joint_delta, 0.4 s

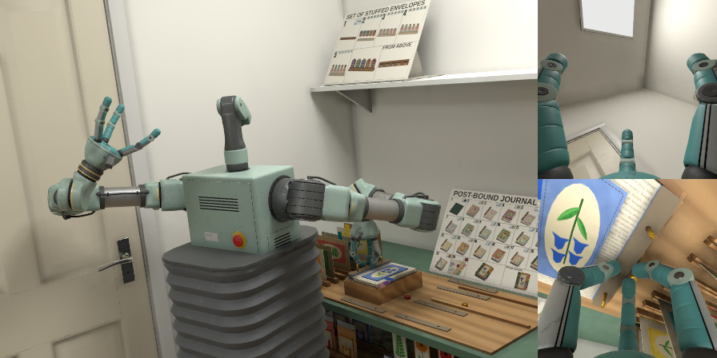R joints 70 31 -77 109 -148 120 138, 456 -119 91, 2 0 -100, 24 97 0, 15, tips 0 -17 145, 12 9 143, -11 9 143. L joints 83 142 82 105 -82 86 -95, -262 79 680, 53 -39 75, 43 -64 -64, 142, tips 0 82 147, 71 -41 147, -71 -41 147. Torso joints 402. Base. Camera -1237 -1199 756, 74 64 -17, 64 -76 -11

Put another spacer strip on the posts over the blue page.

R496500499498498496500501t500499499i503500501m496500501 B500500500
